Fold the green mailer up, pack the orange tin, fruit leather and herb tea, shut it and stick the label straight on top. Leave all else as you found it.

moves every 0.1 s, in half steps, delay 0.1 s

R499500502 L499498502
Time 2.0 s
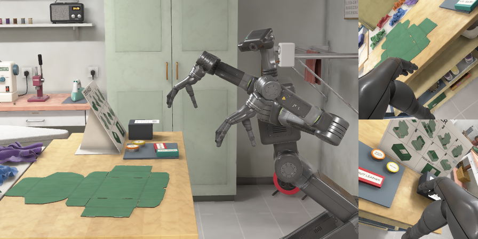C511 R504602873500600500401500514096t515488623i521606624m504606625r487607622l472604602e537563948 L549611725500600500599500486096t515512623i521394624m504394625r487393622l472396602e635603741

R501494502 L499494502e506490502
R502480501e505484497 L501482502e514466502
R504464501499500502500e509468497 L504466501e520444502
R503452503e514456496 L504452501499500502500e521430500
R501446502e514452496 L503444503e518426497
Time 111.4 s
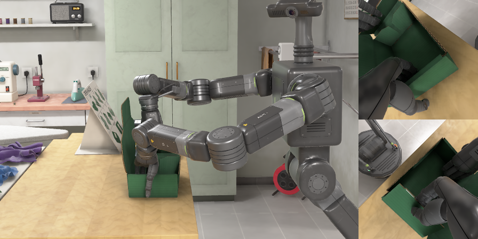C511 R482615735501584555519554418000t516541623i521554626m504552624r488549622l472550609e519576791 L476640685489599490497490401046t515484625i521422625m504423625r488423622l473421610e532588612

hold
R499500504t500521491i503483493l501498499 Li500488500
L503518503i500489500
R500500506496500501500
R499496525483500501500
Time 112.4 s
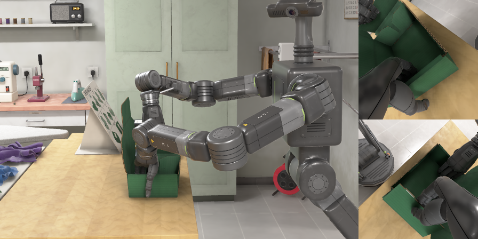C511 R482614744501594534519533408000t516540623i519554626m504552624r488549622l472549609e524579801 L476640685489599490497490401046t515484625i521423625m504423625r488423622l473421610e532588612

R500500535477500501500t500499500i498501500r500501500l499502500
R500500534479502500500m500501500
R501500532479500500500t499499500i499501500m500501500r500501500l500502500
R502502530479500500500t499498500i499502500m500503500r501503500l500503500
R500498529479500500500t499490500i499512500m500509500r501508500l500510500
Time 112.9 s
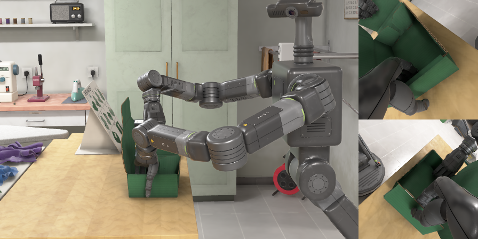C511 R482614752500599513519513403001t516538624i516556626m504554625r488550622l472551609e532582812 L476640685489599490497490401046t515484625i521423626m504423625r488423622l473421610e532588612

R500492529477500501500t499496500i502503499m500504500r500508500l501507500 Li500488500
R502484530475500501500t499493500i502506499m500507500r500508499l500510500
R502476530471500500500i503501500m500503501r499507500l500508500
R500474529468502501500t500491501i503508500m500509501r500510500l499511500
R500480529466504502500t500497500i502503500m500504500r500506501l500505500
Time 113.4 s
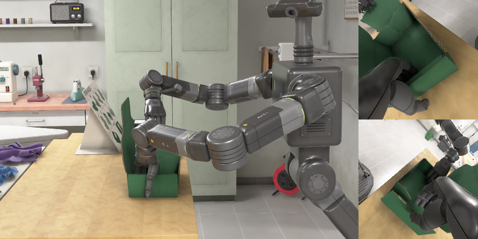C511 R482611759500599490519490402018t515530624i519563625m504563625r488562621l472565609e539585819 L476640685489599490497489401046t515484625i521423625m504423625r488423622l473421610e532588612

R502492530466508502500t500494501i501507500m500507500r500508500l501507500
R501502532464510502500t500499500i501501500m500502500r500502500l501502500
R500510534466512502500t500496500i501504500m500505500r500505500l500505500
R500516535466514502500t500498500i500501500m500502500r500502500l500502500e545522524
R500518535465514504500t500496500i500504500m500504500r500504500l500504500e546522522
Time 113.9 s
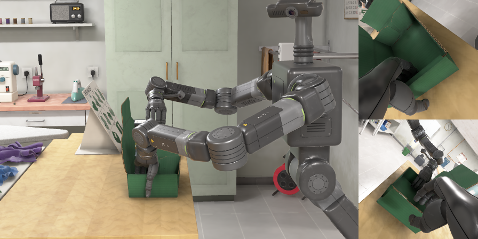C511 R482610766495592460512461409032t515523624i521570625m504570625r488571622l472573609e549591826 L476640685489599490497489401046t515484625i521423625m504423625r488423622l473421610e532588613

R500518535465514504500t500498500m500502500
R500518535466516502500t500497500i500503500m500502500r500503500l500503500
R500520534466516502500i500502500m500502500
R499520533465514504500t500498500i500502500r500502500l500502500
R499518531468514503500
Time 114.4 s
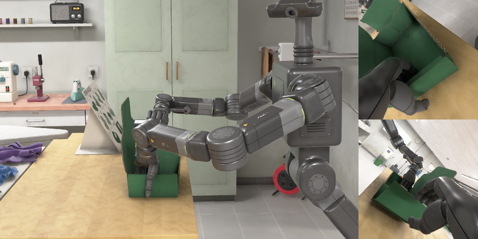C511 R482615774485574435502434425039t515520624i521574625m504574625r488575622l472577609e560597830 L476640685489599490497489401046t515484625i521423625m504423625r488423622l473421610e532588612

R501512519479508502500
Li501488501
R499500498500500500500
hold
hold
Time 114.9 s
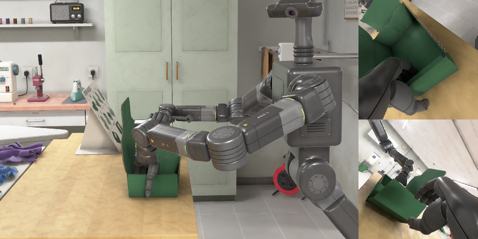C511 R482616777481565427499425434041t515519624i521575625m504575625r488576622l472578609e563602829 L476640685489599490497489401046t515484625i521423625m504423625r488423622l473421610e532588612

R503526476498502499500
R506550452498504501500t500499500i500501500m500501500l500501500
R505548441493504502500e511532483
R500522444490506505500t500498500i500502500m500502500r500502500l500502500
R499508448489508507500i500501500e515534479 Li500488501
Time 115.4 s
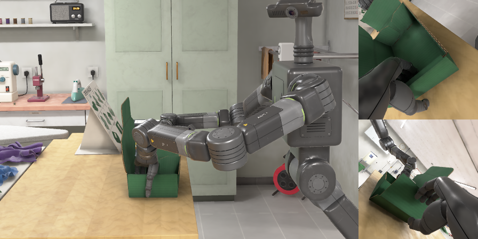C511 R482624768478563425498423436042t515518624i521576625m504576625r488576622l472578609e565607826 L476640685489599490497489401046t515484625i521423625m504423625r488423622l473421610e532588612

R501502448489512509500t500497500i500502500m500502500r500503500l500502500e522544475
R501500448491514510500i500502500e526540476
R501500448495514511500t501497500i500503500m500502500r500502500l500502500
R498502449501514511500i500503500m500502500
R497502453510514509500
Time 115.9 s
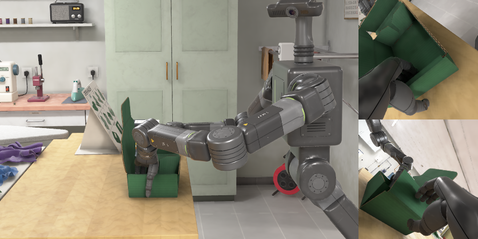C511 R482624755465555424499418442048t515515624i521579625m504578625r488579622l472581609e570616821 L476640685489599490497489401046t515484625i521423626m504423625r488423622l473421610e532588613

R497500455522512509500
R497496460531510507500 Li501487500
R496496463535508508500i500499500
R496498463538508507500e476452531
R496502463538506507500i500498500e469448528
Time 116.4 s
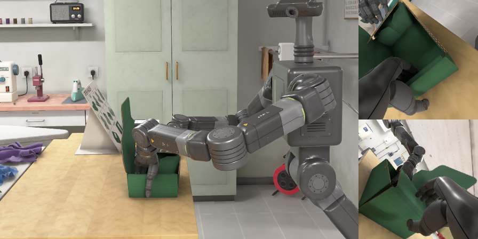C511 R481625745454567442498434425051t515514624i521581625m504579625r488580622l472582609e570613824 L476640685489599490497489401046t515484625i521423626m504423625r488423622l473421610e532588613

R498506466538506507500t500503500i500497500m500497500r500498500l500498500
R498510470537506509500t500504500i500499500m500499500
R496512478537506509500t500508500i500497500m500498500r500495500l500495500
R496516486535504508500
R497518491533502508500t500508499i500497500m500498500r500496500l500496500
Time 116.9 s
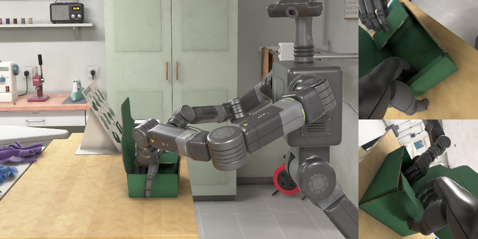C511 R480627739445579472497465406045t515517624i521577625m504577625r488575622l472577609e560599829 L476640685489599490497489401046t515484625i521423625m504423625r488423622l473421610e532588613

R496522493529502507500t501507499
R493524496525502505500
R492524498524502505500t502506500i500498500
R489524501520500504500t503509499i500496499m500497499r500498500l500499500
R488522505513500506500t503510499i500496500m500496499r500497500l500497500 Li502487500
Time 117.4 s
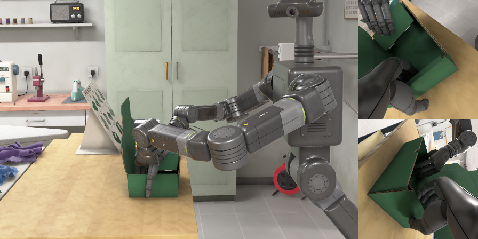C511 R480631739440579490497485401039t514521624i521574625m504576625r488573622l472575609e557599827 L476640685489599490497489401046t515484625i521423625m504423625r488423622l473421610e532588613

R488522507507502506500t502511498i500496499m500496499r500497500
R485526508500502508500t502510499i500495500m500497500r500497500l500497500
R483530509497502512500t502510499i500494500m500497500l500498500
R486534506502500509500t503510499i500494500m500497500r500498500l500498500
R491534503509500505500t502511498i500494499m500496500r500497500l500497500 Li502488501
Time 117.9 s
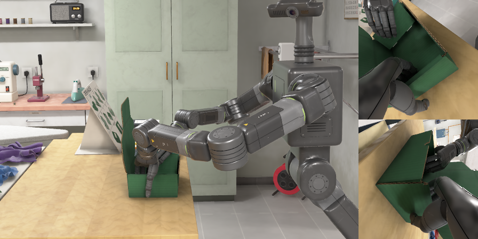C511 R477635741433574493497488401025t515529623i521568625m504570624r488569622l472571609e558601827 L476640685489599490497489401046t515484625i521422625m504423625r488423622l473421610e532588613

R493534502512500502500t503511497i500493498m500496499r500497500l501496500
R493534502511502499500t503513497i500494499m500496499r500497500
R493534502t503513496i500494499 Li502490500
R493532504t504514497i500494499m500498500l500499500 Li502492500
R493532504t505514496i500493499
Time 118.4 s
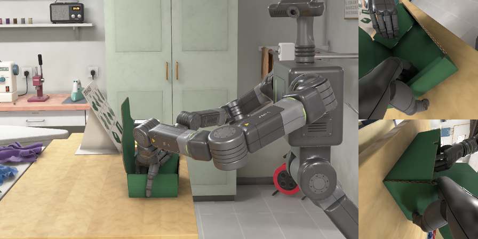C511 R477636742430572498497494400017t512533621i520565624m504565623r488565622l473567609e559602826 L477640685489599490497489401048t515484625i521418626m504423625r488423622l473421610e532588613

R493532504502500494500t505515496m501498500 Li502496501
R492532506500500494500 Li501498501
R492532506498500493500t506516495i501491498 Li501500501
Rt506517495i501489498m500496499r500498500l500498500 Li501502500
R493530504500500494500t506518494m500495498 Li501503500
